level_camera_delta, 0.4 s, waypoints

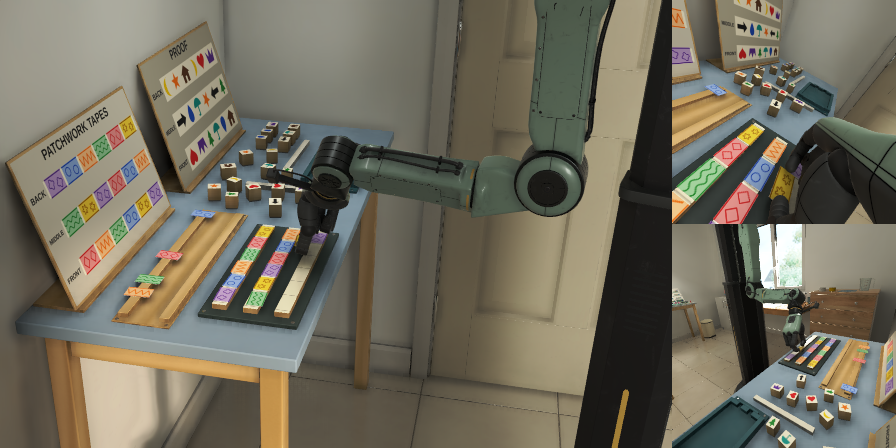R -43 733 1437, -21 98 3, 8 -2 100, 20, tips 22 29 129, 22 84 131, 8 52 83, -13 50 75. Base. Camera 1565, 1 43 90, 100 -3 0

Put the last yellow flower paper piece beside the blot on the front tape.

R520506504499513501498t499501500i500500499m500500501r500499501 B500500500
